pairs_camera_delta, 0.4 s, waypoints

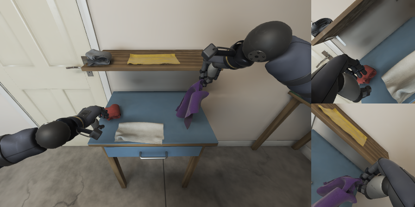R 184 -84 457, -3 61 79, -14 -79 60, 1, tips 15 37 125, 21 53 126, 4 54 126, -13 47 121, -28 48 109. L -234 81 544, 6 45 89, -13 89 -44, 28, tips 15 -25 124, 21 -68 125, 4 -69 125, -13 -69 122, -28 -71 109. Base. Head 0 38. Camera 1329, 0 -79 -62

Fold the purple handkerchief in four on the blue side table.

R: position x=-10 y=-23 z=-33 rotation rx=-2.5 ry=+0.3 rz=-0.3 grip=-1 thumb thumb_x=+1 thumb_y=+14 thumb_z=-5 index index_x=+0 index_y=-8 index_z=-3 middle middle_x=+0 middle_y=-6 middle_z=-3 little little_x=+0 little_y=+1 little_z=+0 | L: position x=+0 y=+0 z=+0 grip=+1 thumb thumb_x=+0 thumb_y=+1 thumb_z=+0 index index_x=+0 index_y=+0 index_z=+0 middle middle_x=+0 middle_y=+0 middle_z=+0 ring ring_x=+0 ring_y=+1 ring_z=+0 little little_x=+0 little_y=+0 little_z=+0 | base forward=+0 left=+0 turn_left=+0.0 | head pan=+0.1 tilt=-0.1
